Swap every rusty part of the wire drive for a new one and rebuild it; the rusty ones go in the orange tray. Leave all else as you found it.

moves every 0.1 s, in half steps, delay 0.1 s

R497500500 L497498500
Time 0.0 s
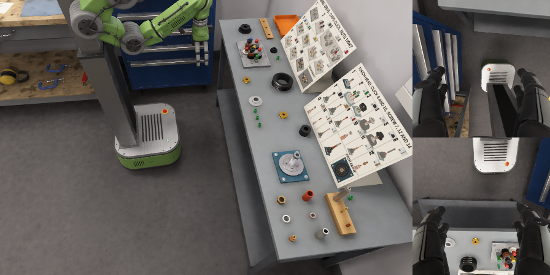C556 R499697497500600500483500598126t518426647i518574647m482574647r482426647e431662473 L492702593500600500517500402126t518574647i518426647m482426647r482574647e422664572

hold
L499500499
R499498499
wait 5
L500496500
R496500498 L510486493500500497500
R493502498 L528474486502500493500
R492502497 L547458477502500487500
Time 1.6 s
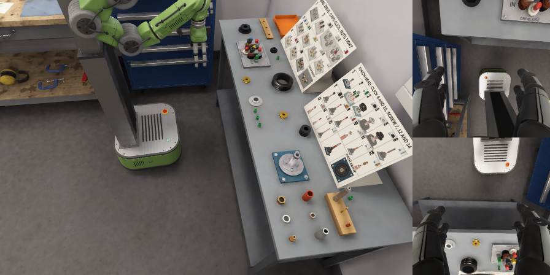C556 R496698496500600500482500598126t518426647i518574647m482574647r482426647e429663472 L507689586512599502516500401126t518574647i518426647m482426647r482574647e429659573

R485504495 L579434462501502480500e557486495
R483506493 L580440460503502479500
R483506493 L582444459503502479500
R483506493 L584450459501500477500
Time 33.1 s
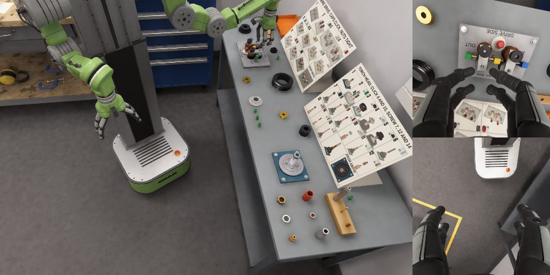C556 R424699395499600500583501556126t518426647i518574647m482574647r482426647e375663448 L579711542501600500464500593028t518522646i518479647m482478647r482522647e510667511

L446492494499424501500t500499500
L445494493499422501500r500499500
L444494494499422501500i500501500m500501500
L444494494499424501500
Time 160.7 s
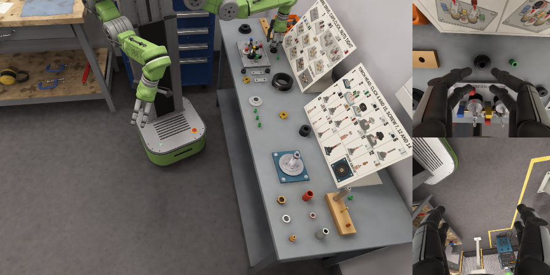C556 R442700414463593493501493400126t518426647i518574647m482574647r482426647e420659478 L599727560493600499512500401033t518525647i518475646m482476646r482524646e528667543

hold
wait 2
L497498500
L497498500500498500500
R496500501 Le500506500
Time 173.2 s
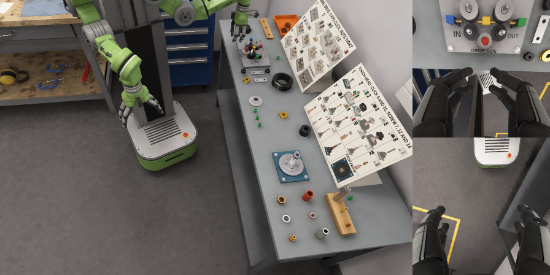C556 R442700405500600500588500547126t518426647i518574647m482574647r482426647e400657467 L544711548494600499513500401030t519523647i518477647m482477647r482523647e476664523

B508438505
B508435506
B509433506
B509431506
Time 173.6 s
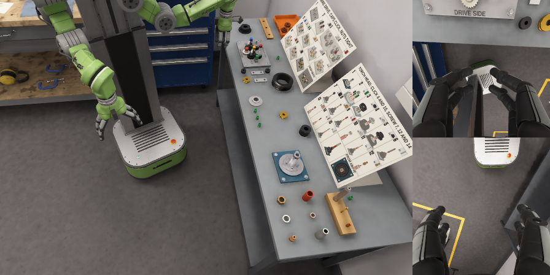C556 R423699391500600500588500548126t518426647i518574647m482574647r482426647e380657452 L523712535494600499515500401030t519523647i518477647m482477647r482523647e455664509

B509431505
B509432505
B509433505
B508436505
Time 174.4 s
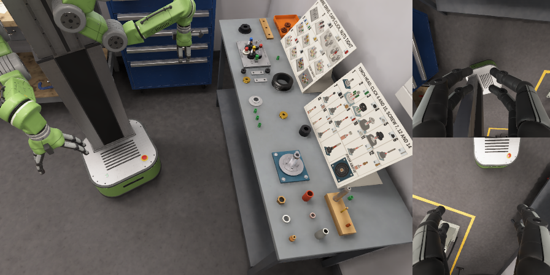C556 R381700358500600500586500551126t518426647i518574647m482574647r482426647e337657417 L476711505494600499518500402030t519523647i518477647m482477647r482523647e411664477

B505461503
B504468502
B503476502
B502484501
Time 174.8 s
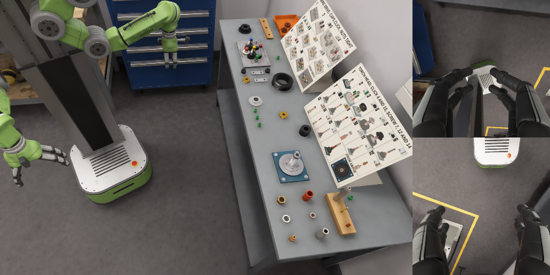C556 R368700347500600500586500552126t518426647i518574647m482574647r482426647e324657407 L462711495494600499519500402030t519523647i518477647m482477647r482523647e397664467

B501492501
hold
hold
hold
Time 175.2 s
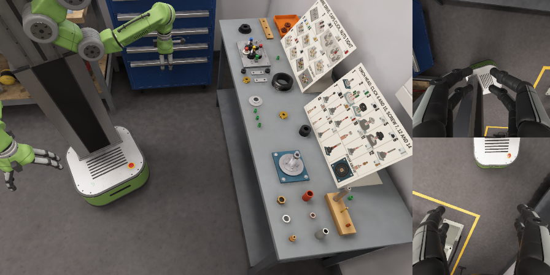C556 R365699345500600500585500552126t518426647i518574647m482574647r482426647e321657404 L459711493494600499519500402030t519523647i518477647m482477647r482523647e394664465

hold
hold
L496498498500504500500
L497498500499520499500
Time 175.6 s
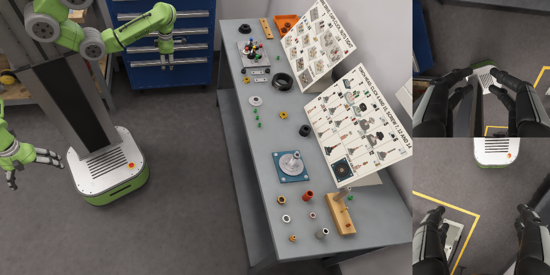C556 R366699345500600500585500552126t518426647i518574647m482574647r482426647e321657404 L459712493494600499519500402030t519523647i518477647m482477647r482523647e394664465

L500500503499540499500e501514501
L500500503496562498500
L500500500495580497500
L500498500495592497500
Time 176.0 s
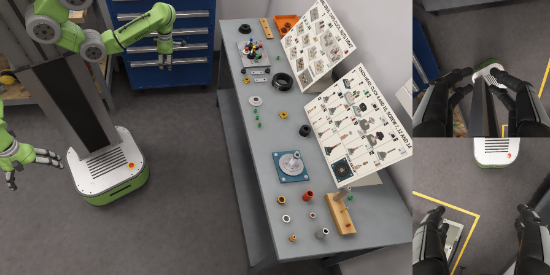C556 R366699345500600500585500552126t518426647i518574647m482574647r482426647e321658404 L459712493494600499492499400030t519523647i518477647m482477647r482523647e394666465

L499500501496594498500
L497500500497596497500
L497500500497596497500e496506498
L499500501496596498500
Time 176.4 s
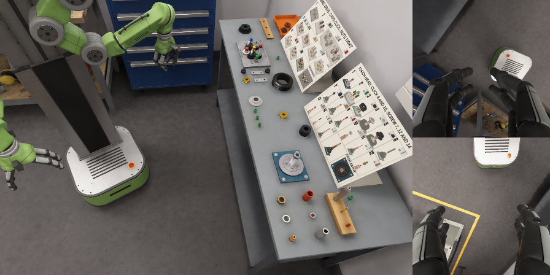C556 R366699345500600500585500552126t518426647i518574647m482574647r482426647e321657404 L459711493496600500430497429030t519523647i518477647m482477647r482523647e394670465

L499500501496596498500e499500499
L499500501497594497500
L499498501497596497500e496504498
L499498501497596497500
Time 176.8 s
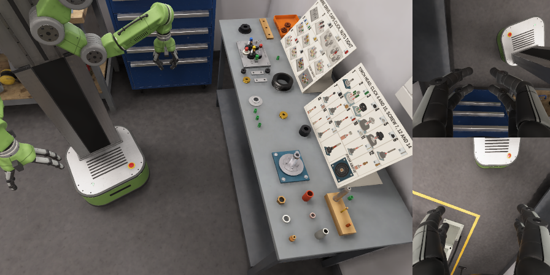C556 R366699345500600500585500552126t518426647i518574647m482574647r482426647e321657404 L459711493497600500400497491030t519523647i518477647m482477647r482523647e393670464

L499498501499596499500e496502498
L499500501500594497500
L499500501500590497500
L499500501499578499500
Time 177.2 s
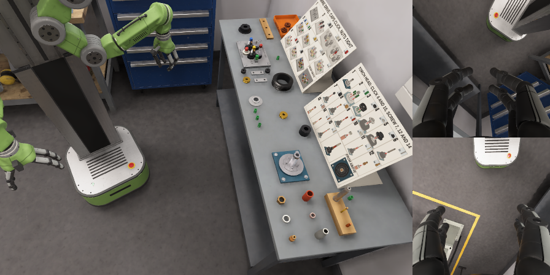C556 R366699345500600500585500552126t518426647i518574647m482574647r482426647e321657404 L459711493499600500418499557030t519523647i518477647m482477647r482523647e392671464

L499500501500562500500
L499498501500544500500
L497498500500530500500
L497500500500516500500
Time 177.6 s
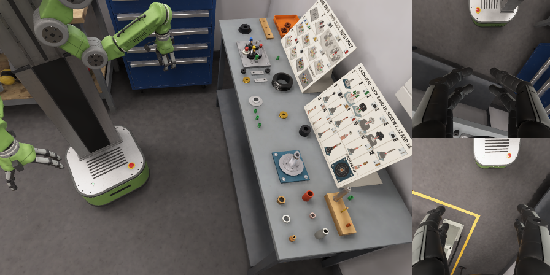C556 R366699345500600500585500552126t518426647i518574647m482574647r482426647e321657404 L459711493500600500454500589030t519523647i518477647m482477647r482523647e393674464

hold
hold
hold
L508504503502486493500t500503500i500497500m500497500r500503500
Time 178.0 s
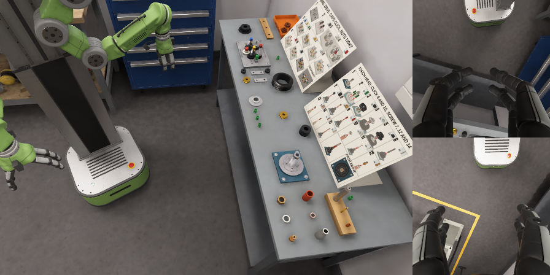C556 R366699345500600500585500552126t518426647i518574647m482574647r482426647e321657404 L459711493500600500460500592030t519523647i518477647m482477647r482523647e393674464

L520512504502472487500
L531518505501458480500
L539522505501448475500
L544526504499442472500
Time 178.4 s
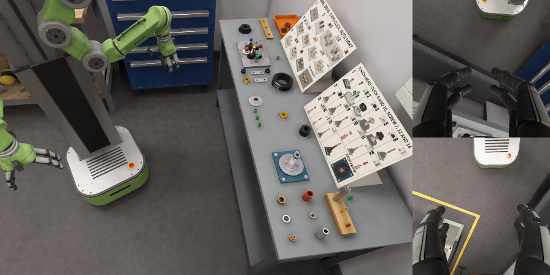C556 R366699345500600500585500552126t518426647i518574647m482574647r482426647e321657404 L466715494512599503436506577036t519526647i518474647m482474647r482526647e392679464

L545528505496442469500
L545528505493442468500
L545526505492440467500
L545528505488442465500
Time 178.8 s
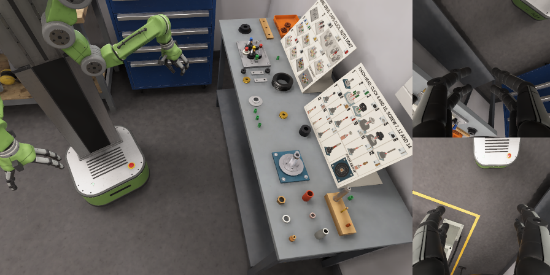C556 R366699345500600500585500552126t518426647i518574647m482574647r482426647e321657404 L476721495531595508413525543036t519526647i518474647m482474647r482526647e388683463

L545528505484444464500
L547528504481444464500
L547528504481446464500
L545528505478448463500
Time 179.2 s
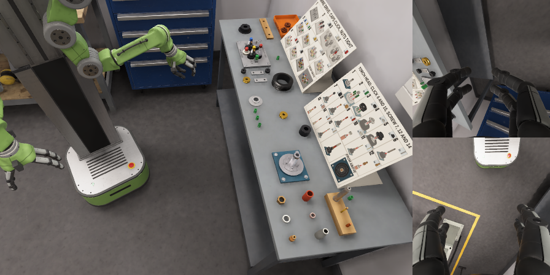C556 R366699345500600500585500552126t518426647i518574647m482574647r482426647e321657404 L486726496547587512412547506036t519526647i518474647m482474647r482526647e385684462

L545528505474450462500
L547530504470452460500
L547530504468452461500
L544530504467454460500
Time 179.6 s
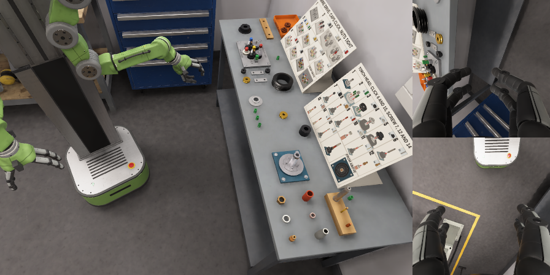C556 R366699345500600500585500552126t518426647i518574647m482574647r482426647e321657404 L496732497564575517432565466036t519526647i518474647m482474647r482526647e384686461

L545528505464458460500
L545530505461460460500
L547530504460462458500
L547532504458466457500
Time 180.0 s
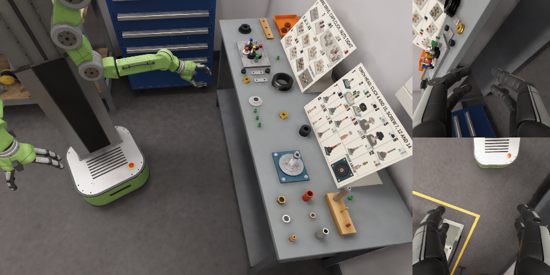C556 R366699345500600500585500552126t518426647i518574647m482574647r482426647e321657404 L507738499577560521467566432036t519526647i518474647m482474647r482526647e386688462

L547530504457468458500
L545530505454470458500
L544530504455474459500
L530522503466484471500
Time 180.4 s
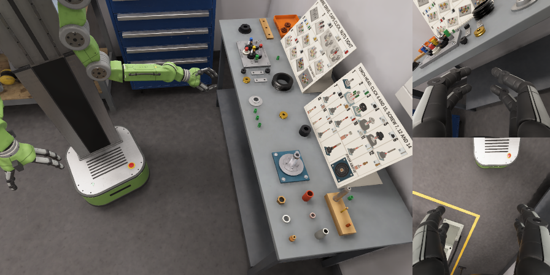C556 R366699345500600500585500552126t518426647i518574647m482574647r482426647e321657404 L519745500589539524506542409036t519526647i518474647m482474647r482526647e394691465

L517512501480492483500e519512507
Re500500500 L511510501486494488500e510520502
Re500500500 L508506500489496491500e507518502
L506498500493498493500
